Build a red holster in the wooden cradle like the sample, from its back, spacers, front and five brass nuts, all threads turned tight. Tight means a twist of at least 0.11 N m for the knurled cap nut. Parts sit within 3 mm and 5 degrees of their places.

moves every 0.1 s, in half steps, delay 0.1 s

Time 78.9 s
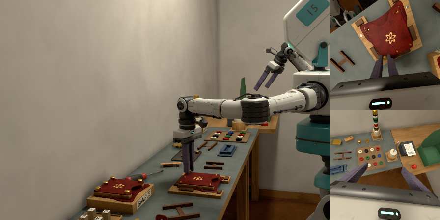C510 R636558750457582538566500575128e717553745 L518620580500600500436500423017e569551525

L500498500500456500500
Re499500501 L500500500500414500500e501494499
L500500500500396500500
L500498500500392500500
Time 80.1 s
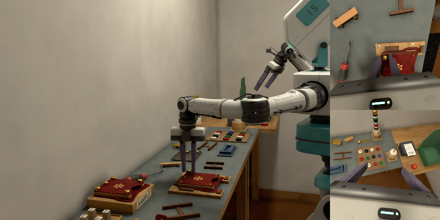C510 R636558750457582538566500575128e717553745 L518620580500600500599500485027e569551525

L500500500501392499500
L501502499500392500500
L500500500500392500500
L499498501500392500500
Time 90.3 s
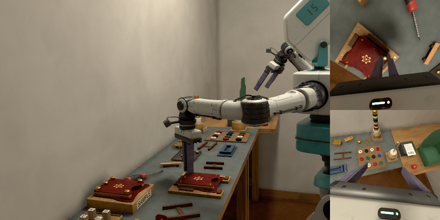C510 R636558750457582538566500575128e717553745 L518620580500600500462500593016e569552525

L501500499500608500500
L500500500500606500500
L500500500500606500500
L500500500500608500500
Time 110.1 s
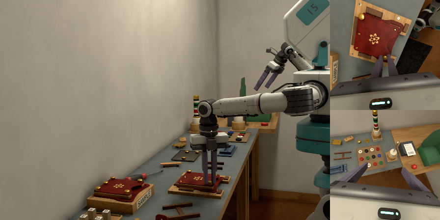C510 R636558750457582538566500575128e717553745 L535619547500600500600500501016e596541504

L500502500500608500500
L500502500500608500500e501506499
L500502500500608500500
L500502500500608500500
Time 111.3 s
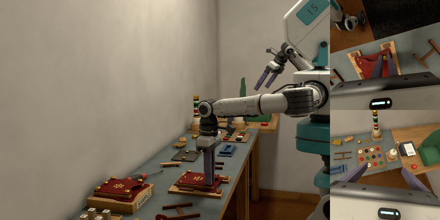C510 R636558750457582538566500575128e717553745 L535619547500600500454500411016e596542504

L500502500500500500511
L500502500500502500500
L500502500500496500500
L500502500500456500500
L500502500500412500500
L499502499501394501500
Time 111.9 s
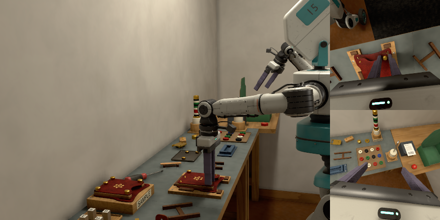C510 R636558750457582538566500575128e717553745 L535620547500600500467500406027e596542504

L500500500501392501500
L500500500501392499500e501502499
L500500500501390499500
L499500501500390500500
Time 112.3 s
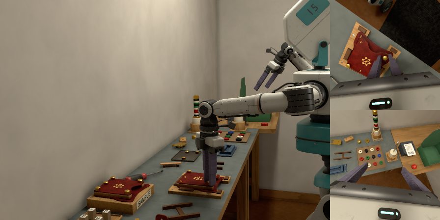C510 R636558750457582538566500575128e717553745 L535620547500600500547500411027e596542504

L500500500500392500500
L500500500500392500500e501504499
L500500500500392500500
L499500501500392500500
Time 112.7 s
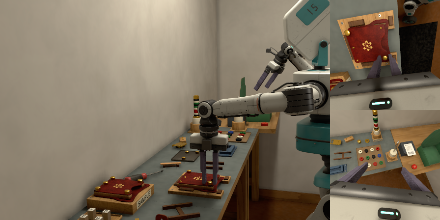C510 R636558750457582538566500575128e717553745 L535620547500600500597500476027e596542504

L500500500500392500500
L500500500500392500500
L500500500500392500500e501504499
L500500500501392501500
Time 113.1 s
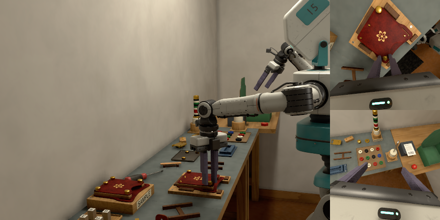C510 R636558750457582538566500575128e717553745 L535620547500600500583500556027e595541504

L500500500501392501500
L501500499500392500500
L500500500500390500500
L500502500500390500500e501504499
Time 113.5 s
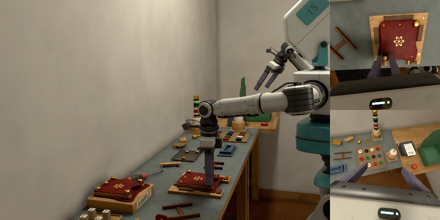C510 R636558750457582538566500575128e717553745 L535620547500600500515500599027e596541504

L500500500500392500500
L500500500500392500500
L500500500500392500500
L500500500501392499500
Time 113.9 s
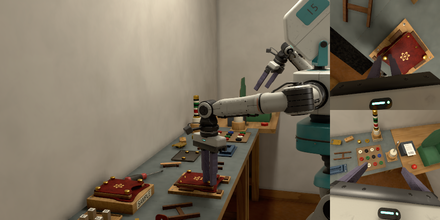C510 R636558750457582538566500575128e717553745 L535620547500600500436500577027e596541504

L500500500500392500500e501502499
L500500500500392500500
L500500503500392500500
L500500500500392500500
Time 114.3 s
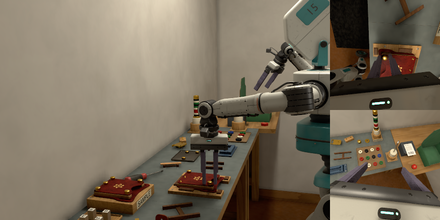C510 R636558750457582538566500575128e717553745 L535620547500600500400500504027e596541504

L500500500500400500500e501504499
L500500500500438500500
L499500501500478500500
hold
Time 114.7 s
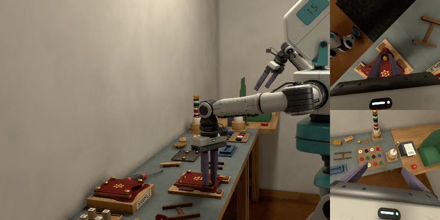C510 R636558750457582538566500575128e717553745 L535620547500600500420499440027e596541504

hold
L501500499500502500480
L501500499500512500500
L500500500500550500500
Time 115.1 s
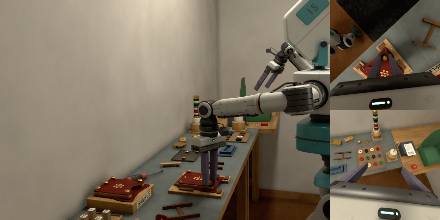C510 R636558750457582538566500575128e717553745 L535620547500600500421499439027e596541504

L500500500500588500500
L500500500500604500500
L500500500500608500500e501506499
L500500500500608500500
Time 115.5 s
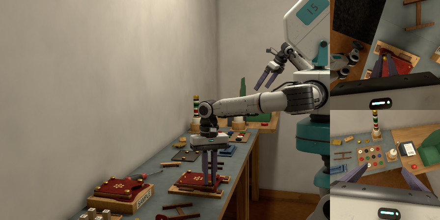C510 R636558750457582538566500575128e717553745 L535620547500600500400500492017e596540504

L500500500500608500500
L500500500500608500500
L500500500500608500500
L500500500500608500500
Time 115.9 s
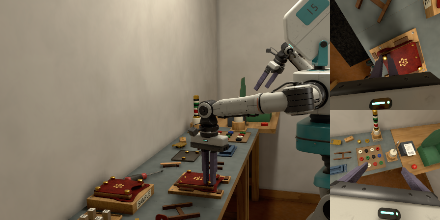C510 R636558750457582538566500575128e717553745 L535620547500600500427500568017e596541504

L500500500500608500500e501504499
L500500500499608501500
L500500500499608501500
L500500500500610500500
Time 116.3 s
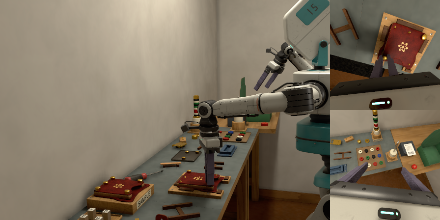C510 R636558750457582538566500575128e717553745 L535620547500600500501500600017e596541504

L500500500500610500500e501506499
L500500500500608500500
L500500500499608501500
L500500500499608501500
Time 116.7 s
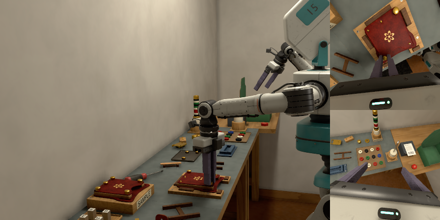C510 R636558750457582538566500575128e717553745 L535620547500600500575500566017e596542504

L500500500500608500500
L500500500500608500500e501504499
L500500500499608501500
L500500500499608501500
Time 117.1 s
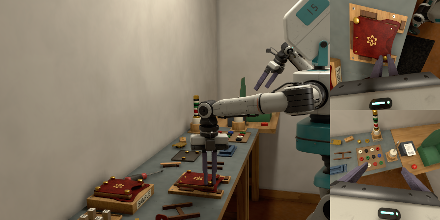C510 R636558750457582538566500575128e717553745 L535620547500600500599500488017e596541504

L500500500500608500500
L500500500500608500500e501506499
L499500499500608500500
L499500499500608500500
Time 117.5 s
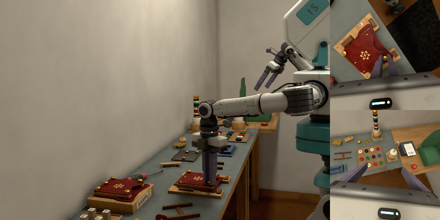C510 R636558750457582538566500575128e717553745 L535620547500600500558500419017e596542504

L500500500499608501500
L500500500499608501500
L500500500500602500500
L500500500500562500500
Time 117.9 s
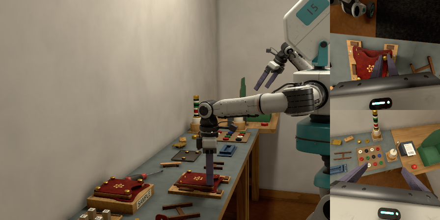C510 R636558750457582538566500575128e717553745 L535620547500600500479500402017e596541504

L500500500500520500500e501506499
hold
hold
L500500500500502500510
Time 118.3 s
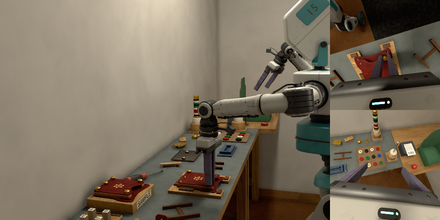C510 R636558750457582538566500575128e717553745 L535620547500600500453500412017e596542504

L500500500500496500500
L500500500500456500500
L500500500500414500500
L500500500500394500500
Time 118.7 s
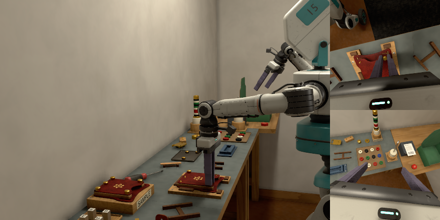C510 R636558750457582538566500575128e717553745 L535620547500600500466500406017e596542504

L500500500500392500500e501502499
L500500500500392500500
L499500501500392500500
L500500500500392500500
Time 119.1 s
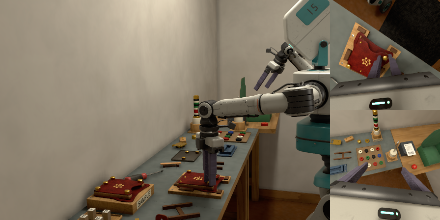C510 R636558750457582538566500575128e717553745 L535620547500600500545500411027e596542504

L500500500501390499500e501504499
L500500500501390501500
L500500500500392500500
L500500500500392500500
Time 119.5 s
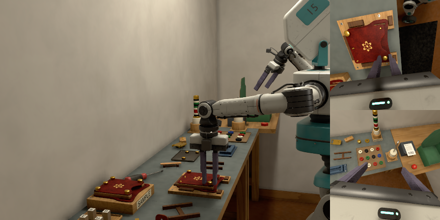C510 R636558750457582538566500575128e717553745 L535620547500600500597500474027e596542504

L500500500500392500500
L500500500500392500500e501504499
L500500500500392500500
L500500500501392501500
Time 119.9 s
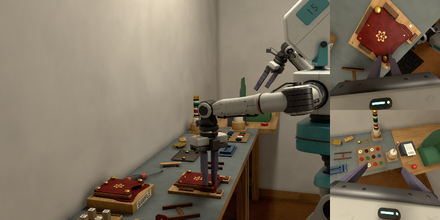C510 R636558750457582538566500575128e717553745 L535620547500600499584500554027e596542504

L500500500501392501500
L500500500500392500500
L500500500500392500500e500502500
L500500500500392500500
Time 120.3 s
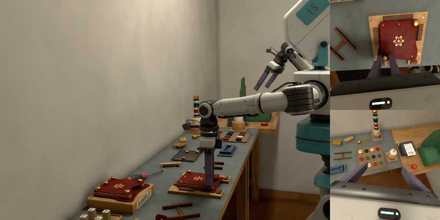C510 R636558750457582538566500575128e717553745 L535620547500600500516500599027e596541504

L500500500500392500500
L500500500500390500500
L500500500500390500500e501502499
L500500500500392500500
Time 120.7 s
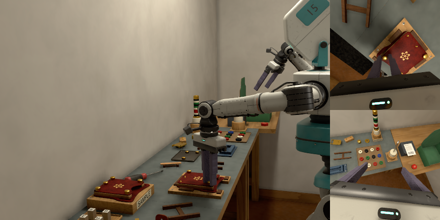C510 R636558750457582538566500575128e717553745 L535620547500600500438500578027e596540504

L500500500500392500500
L500500500500392500500
L500500500500392500500e503504497
L500500500501392501500
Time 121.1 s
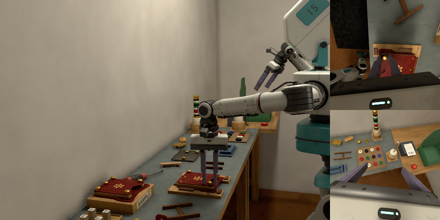C510 R636558750457582538566500575128e717553745 L535620547500600499400500506027e596540504

L500500500500400500500
L500500500501438499500
L499500501501478499500
L500500500
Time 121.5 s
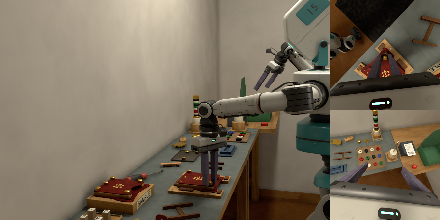C510 R636558750457582538566500575128e717553745 L535620547500600500419500442027e596541504

hold
hold
hold
L500500500499502501480
L500500500499512501500
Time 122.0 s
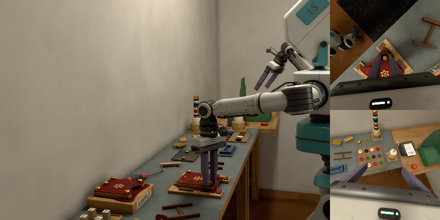C510 R636558750457582538566500575128e717553745 L535620547500600500420500441027e596541504

L500500500500548500500
L500500500500588500500
L500500500500604500500e501506499
L500500500500608500500
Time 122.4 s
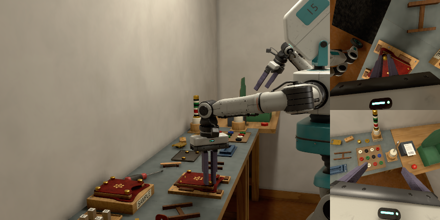C510 R636558750457582538566500575128e717553745 L535620547500600500401500483017e596540504

L500500500500608500500
L500500500500608500500
L500500500500608500500
L500500500500608500500e501504499
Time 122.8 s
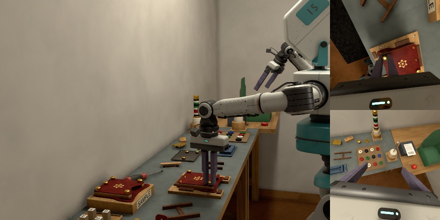C510 R636558750457582538566500575128e717553745 L535620547500600500421500562017e596541504

L500500500500608500500
L500500500500608500500
L500500500499608501500
L500500500499608501500e500502500
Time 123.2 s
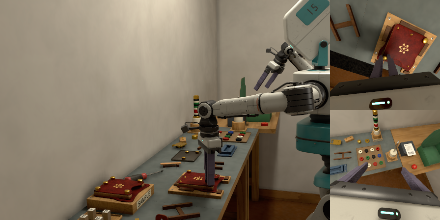C510 R636558750457582538566500575128e717553745 L535620547500600500492500600017e596541504

L500500500500608500500
L500500500500606500500
L500500500500606500500
L500500500499608501500e501504499
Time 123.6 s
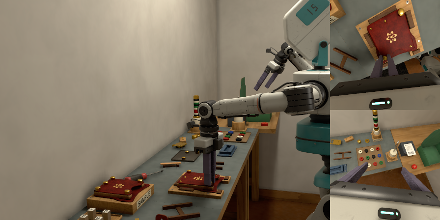C510 R636558750457582538566500575128e717553745 L535620547500600500568500573017e596541504

L500500500499608501500
L500500500500608500500
L500500500500608500500
L500500500500608500500e501506499
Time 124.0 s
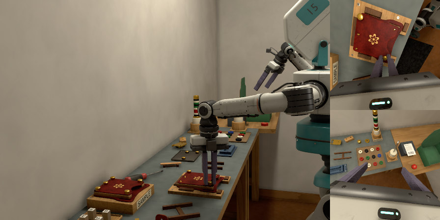C510 R636558750457582538566500575128e717553745 L535620547500600500600500499017e596541504

L500500500499608501500
L500500500499608501500
L500500500500608500500
L500500500500608500500
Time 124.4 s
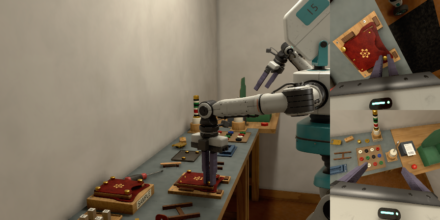C510 R636558750457582538566500575128e717553745 L535620547500600500566500425017e596542504

L500500500500608500500e501504499
L500500500500608500500
L500500500500608500500
L500500500499600501500
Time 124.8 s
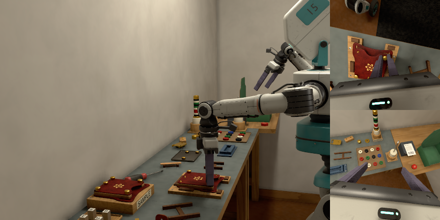C510 R636558750457582538566500575128e717553745 L535620547500600500489500401017e596542504

L500500500499560501500
L500500500500520500500
hold
hold
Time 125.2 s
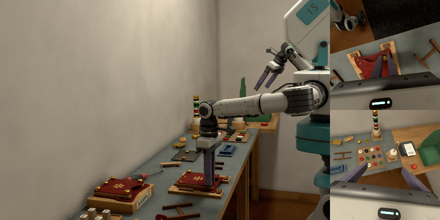C510 R636558750457582538566500575128e717553745 L535620547500600500454500411017e596541504

L500500500500502500510
L500500500500496500500
L500500500500456500500e501506499
L500500500500412500500
L500500500500394500500
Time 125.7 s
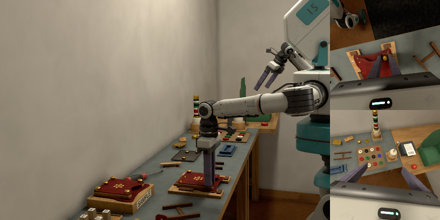C510 R636558750457582538566500575128e717553745 L535620547500600500466500406027e596542504

L500500500500392500500
L500500500500392500500
L500500500501392499500e501504499
L500500500501392499500
